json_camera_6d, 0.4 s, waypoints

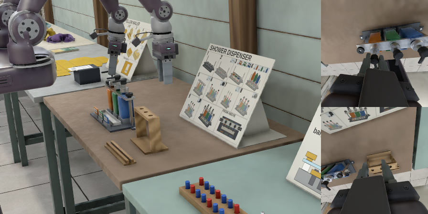R 17 -92 1761, 7 96 27, 32 24 -92, 40. L -189 -142 2092, -14 95 27, 5 28 -96, 25. Base. Camera 615, -7 -96 -28
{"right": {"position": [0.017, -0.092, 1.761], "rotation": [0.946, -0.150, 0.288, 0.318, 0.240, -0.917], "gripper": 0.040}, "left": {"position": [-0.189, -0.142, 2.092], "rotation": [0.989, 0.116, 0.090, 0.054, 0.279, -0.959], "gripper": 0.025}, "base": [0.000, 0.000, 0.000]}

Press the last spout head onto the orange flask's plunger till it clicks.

{"right": {"position": [0.016, -0.092, 1.761], "rotation": [0.946, -0.150, 0.288, 0.318, 0.241, -0.917], "gripper": 0.040}, "left": {"position": [-0.189, -0.138, 2.093], "rotation": [0.989, 0.114, 0.090, 0.055, 0.279, -0.959], "gripper": 0.015}, "base": [0.000, 0.000, 0.000]}
